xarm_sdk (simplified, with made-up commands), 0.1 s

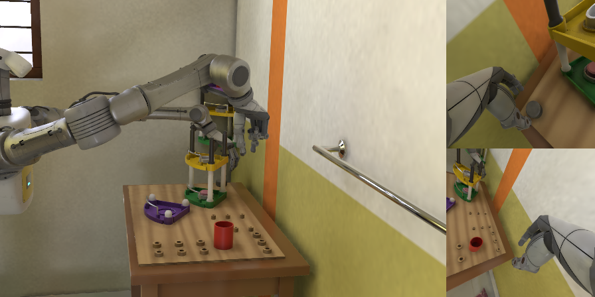R 729 -363 341, 0 0 -100, 77 64 0, 17, tips 15 27 134, 17 75 135, 7 47 80, -11 43 71. L 824 405 92, 0 0 -100, -88 47 0, 64, tips 12 -11 134, 25 -91 136, 7 -91 135, -11 -43 71. Base. Camera 364 -1765 663, 20 95 -22, 98 -20 3
right.set_servo_cartesian([729.5, -362.9, 340.9, -179.9, 0.0, 129.9])
right.set_gripper_position(143)
right.move_thumb(14.7, 26.9, 134.3)
right.move_index(16.8, 74.5, 135.2)
right.move_middle(7.1, 46.7, 79.8)
right.move_ring(-10.9, 43.5, 70.9)
left.set_servo_cartesian([824.1, 404.7, 91.7, 179.9, -0.2, -117.8])
left.set_gripper_position(524)
left.move_thumb(12.0, -10.6, 134.3)
left.move_index(25.3, -90.9, 135.7)
left.move_middle(7.0, -90.5, 135.5)
left.move_ring(-10.8, -43.3, 71.1)
base.move(0.0, 0.0, 0.0)

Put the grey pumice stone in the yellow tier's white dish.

right.set_servo_cartesian([729.0, -363.3, 341.1, -180.0, -0.1, 129.9])
right.set_gripper_position(138)
right.move_thumb(15.1, 27.7, 133.8)
right.move_index(16.7, 74.3, 135.1)
right.move_middle(7.1, 46.7, 79.6)
right.move_ring(-11.0, 44.0, 70.2)
left.set_servo_cartesian([823.9, 405.5, 67.3, 180.3, -0.2, -119.7])
left.set_gripper_position(528)
left.move_thumb(11.6, -10.2, 134.3)
left.move_index(25.2, -90.8, 135.7)
left.move_middle(7.0, -90.7, 135.5)
left.move_ring(-10.8, -43.2, 70.3)
base.move(0.0, 0.1, 0.0)
